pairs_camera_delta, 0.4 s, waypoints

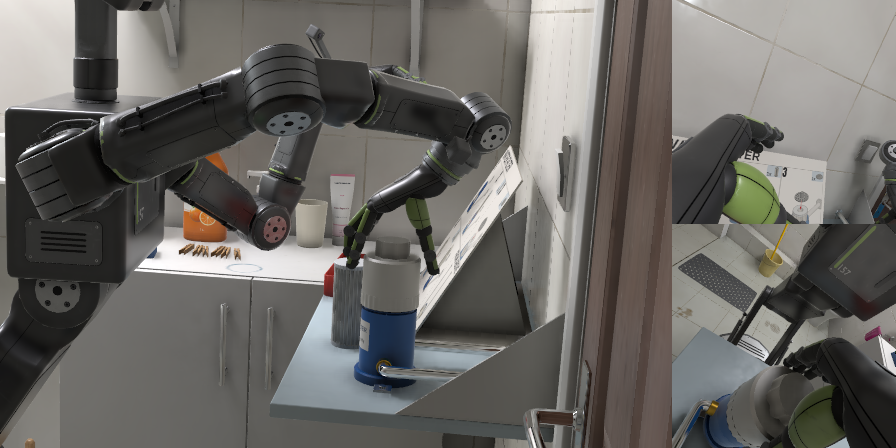R 77 52 1425, -4 98 19, -98 -8 18, 96, tips 15 -9 124, 21 102 125, 4 102 125, -13 103 122, -28 102 104. L 92 -212 1793, 15 55 -82, -95 32 4, 96, tips 15 12 123, 21 -106 124, 4 -106 125, -13 -107 122, -28 -104 102. Base. Camera 498, 5 -98 -20

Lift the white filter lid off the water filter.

R: position x=+0 y=-1 z=-1 rotation rx=-2.2 ry=+48.7 rz=+9.3 grip=-1 thumb thumb_x=+0 thumb_y=+0 thumb_z=+0 index index_x=+0 index_y=-1 index_z=+0 middle middle_x=+0 middle_y=+0 middle_z=+0 ring ring_x=+0 ring_y=+0 ring_z=+0 little little_x=+0 little_y=+0 little_z=+0 | L: position x=+0 y=+0 z=-1 rotation rx=+0.1 ry=+0.0 rz=-0.1 | base forward=-1 left=+0 turn_left=+0.0
